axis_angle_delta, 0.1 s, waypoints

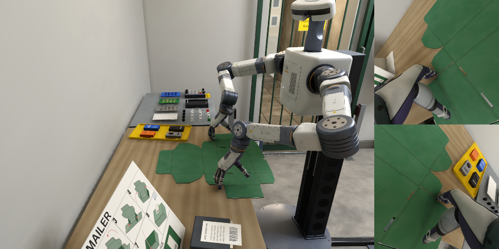R 419 -109 884, -37 -6 -93, 93 -13 -36, 96, tips 15 -12 123, 21 103 125, 4 107 125, -13 107 122, -28 104 102. L 452 284 883, -32 13 -94, -94 5 33, 96, tips 15 12 123, 21 -102 125, 4 -106 125, -13 -107 122, -28 -104 102. Base. Camera 678 1128 1528, -5 -91 -42, -100 7 -3

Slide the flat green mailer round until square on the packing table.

right position: 0.7 0.1 1.6; rotation: 0.01 0.99 -0.15 0.7; gripper: 7.8; thumb: 0.0 1.4 0.1; index: 0.0 -1.2 0.0; middle: 0.0 -1.5 0.0; ring: 0.0 -1.2 0.0; little: 0.0 -0.9 0.4
left position: 0.8 0.4 1.3; rotation: -0.27 0.85 -0.45 0.5; gripper: 7.9; thumb: 0.0 -2.1 0.5; index: -0.1 1.2 0.3; middle: 0.0 0.6 0.1; ring: 0.0 0.5 0.0; little: 0.0 0.3 0.2
base: 0.0 0.0 0.0
